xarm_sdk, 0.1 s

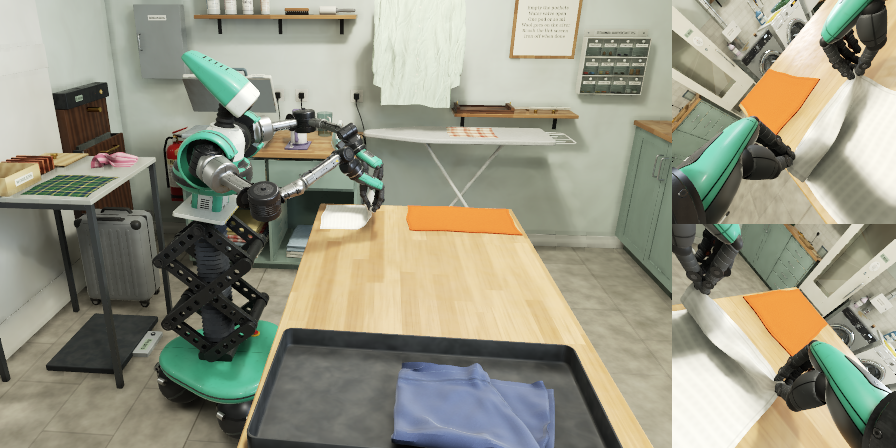R 591 -98 225, 3 0 -100, 94 34 3, 0, tips 15 41 123, 21 52 126, 4 49 125, -12 47 122, -28 49 110. L 581 101 238, 3 -1 -100, -94 35 -3, 0, tips 16 -46 124, 23 -50 126, 7 -47 126, -13 -47 122, -28 -49 109. Base. Camera 661 -1931 879, -10 93 -37, 99 11 0
right.set_servo_cartesian([590.9, -98.3, 224.5, 178.4, 0.5, 110.1])
right.set_gripper_position(0)
right.move_thumb(15.1, 40.7, 122.8)
right.move_index(21.4, 52.3, 125.5)
right.move_middle(4.0, 49.4, 124.5)
right.move_ring(-12.4, 47.3, 121.9)
right.move_little(-27.7, 49.3, 109.7)
left.set_servo_cartesian([580.7, 100.7, 238.0, -178.0, 0.3, -110.4])
left.set_gripper_position(0)
left.move_thumb(16.3, -45.9, 123.9)
left.move_index(23.3, -50.1, 125.7)
left.move_middle(7.3, -46.8, 125.6)
left.move_ring(-12.5, -47.4, 121.9)
left.move_little(-28.0, -49.2, 109.2)
base.move(0.0, 0.0, 0.0)

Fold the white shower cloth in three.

right.set_servo_cartesian([582.1, -98.9, 224.6, 172.7, 0.4, 110.1])
right.move_thumb(19.5, 67.2, 109.5)
right.move_index(19.4, 34.4, 117.2)
right.move_middle(4.7, 41.7, 120.3)
right.move_little(-27.6, 49.8, 109.6)
left.set_servo_cartesian([571.6, 100.6, 237.5, -172.0, 0.4, -110.4])
left.move_thumb(18.9, -76.4, 107.6)
left.move_index(18.3, -30.2, 116.7)
left.move_middle(4.6, -37.3, 120.1)
left.move_little(-27.9, -49.1, 109.2)
